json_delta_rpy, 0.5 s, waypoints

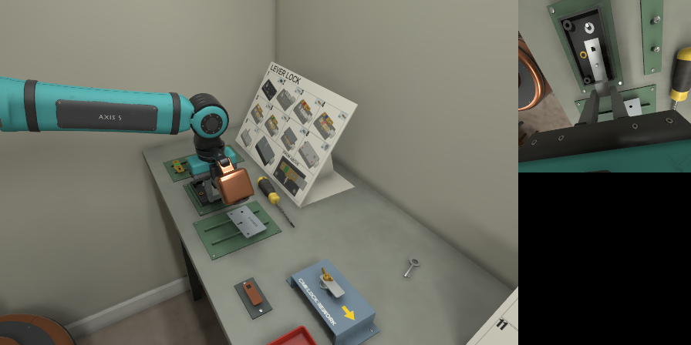R 668 -396 48, 0 0 -100, 88 -48 0, 21. Camera 190 -865 574, 68 47 -57, 56 -83 -2

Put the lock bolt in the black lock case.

{"arm": {"position": {"x": 2.5, "y": 2.3, "z": -4.3}, "rotation": {"roll": -0.2, "pitch": -0.3, "yaw": 1.0}, "grip": 0.00}}
